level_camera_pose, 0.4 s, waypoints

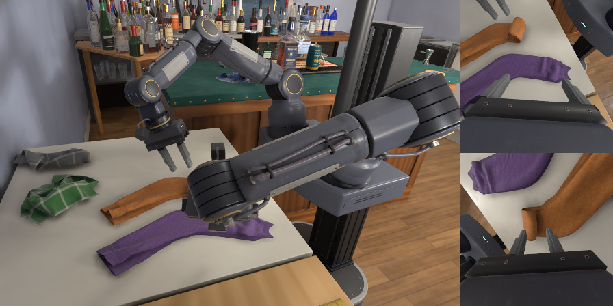R -118 443 708, 40 92 -6, -91 40 12, 41. L 0 413 480, 3 74 67, 100 0 -5, 110. Base. Camera 1301, 2 49 87, 100 -4 0
R470611427540592494409540512041 L500603370503574567600500495110 B500500500

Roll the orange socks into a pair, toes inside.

R475609426508600499401509514049 L498603371500574567600500501110
